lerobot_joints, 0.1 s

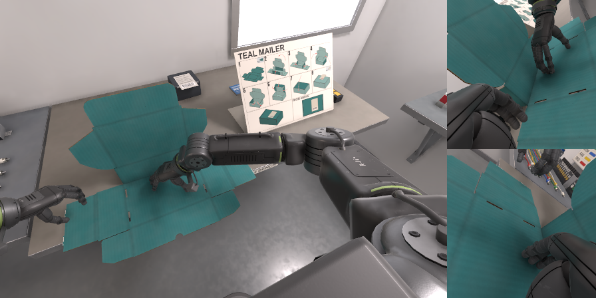R joints 58 35 -81 101 59 -47 4, 484 -16 13, 2 3 -100, 47 88 3, 81, tips 12 -11 102, 18 89 104, 3 90 105, -10 91 103, -24 88 86. L joints 43 67 -59 105 101 -40 -37, 486 225 70, 7 -20 -98, -55 81 -21, 40, tips 12 -13 105, 18 -65 105, 3 -65 105, -11 -66 102, -23 -68 91. Torso joints 752. Base. Camera 120 -32 570, 60 -27 -75, -41 -91 0
{"right_j1.pos": 57.6, "right_j2.pos": 34.8, "right_j3.pos": -80.7, "right_j4.pos": 100.5, "right_j5.pos": 59.4, "right_j6.pos": -46.5, "right_j7.pos": 4.1, "right_grip.pos": 100, "right_thumb_x.pos": 12.5, "right_thumb_y.pos": -10.5, "right_thumb_z.pos": 102.3, "right_index_x.pos": 18.0, "right_index_y.pos": 89.3, "right_index_z.pos": 104.1, "right_middle_x.pos": 3.1, "right_middle_y.pos": 90.0, "right_middle_z.pos": 105.3, "right_ring_x.pos": -10.5, "right_ring_y.pos": 90.5, "right_ring_z.pos": 102.6, "right_little_x.pos": -23.6, "right_little_y.pos": 87.7, "right_little_z.pos": 85.9, "left_j1.pos": 43.5, "left_j2.pos": 67.1, "left_j3.pos": -58.6, "left_j4.pos": 104.6, "left_j5.pos": 100.9, "left_j6.pos": -40.3, "left_j7.pos": -36.9, "left_grip.pos": 49, "left_thumb_x.pos": 12.4, "left_thumb_y.pos": -13.1, "left_thumb_z.pos": 104.6, "left_index_x.pos": 17.6, "left_index_y.pos": -65.5, "left_index_z.pos": 105.3, "left_middle_x.pos": 3.2, "left_middle_y.pos": -65.3, "left_middle_z.pos": 105.5, "left_ring_x.pos": -10.6, "left_ring_y.pos": -66.1, "left_ring_z.pos": 102.0, "left_little_x.pos": -23.1, "left_little_y.pos": -67.8, "left_little_z.pos": 91.3, "t1.pos": 752.4, "forward.pos": 0.0, "left.pos": 0.0, "turn_left.pos": 0.0}

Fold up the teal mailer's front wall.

{"right_j1.pos": 57.2, "right_j2.pos": 33.9, "right_j3.pos": -81.4, "right_j4.pos": 98.7, "right_j5.pos": 59.6, "right_j6.pos": -46.6, "right_j7.pos": 3.5, "right_grip.pos": 90, "right_thumb_x.pos": 14.2, "right_thumb_y.pos": -6.8, "right_thumb_z.pos": 103.1, "right_index_x.pos": 18.0, "right_index_y.pos": 89.4, "right_index_z.pos": 104.5, "right_middle_x.pos": 3.1, "right_middle_y.pos": 90.3, "right_middle_z.pos": 106.9, "right_ring_x.pos": -10.5, "right_ring_y.pos": 90.5, "right_ring_z.pos": 102.6, "right_little_x.pos": -23.6, "right_little_y.pos": 87.8, "right_little_z.pos": 86.0, "left_j1.pos": 41.8, "left_j2.pos": 71.7, "left_j3.pos": -62.9, "left_j4.pos": 118.4, "left_j5.pos": 72.9, "left_j6.pos": -34.2, "left_j7.pos": -2.3, "left_grip.pos": 53, "left_thumb_x.pos": 12.4, "left_thumb_y.pos": -11.9, "left_thumb_z.pos": 104.6, "left_index_x.pos": 17.6, "left_index_y.pos": -66.8, "left_index_z.pos": 105.3, "left_middle_x.pos": 3.2, "left_middle_y.pos": -67.1, "left_middle_z.pos": 105.5, "left_ring_x.pos": -10.6, "left_ring_y.pos": -66.7, "left_ring_z.pos": 102.0, "left_little_x.pos": -23.1, "left_little_y.pos": -68.1, "left_little_z.pos": 91.4, "t1.pos": 751.4, "forward.pos": -0.1, "left.pos": 0.0, "turn_left.pos": 0.0}
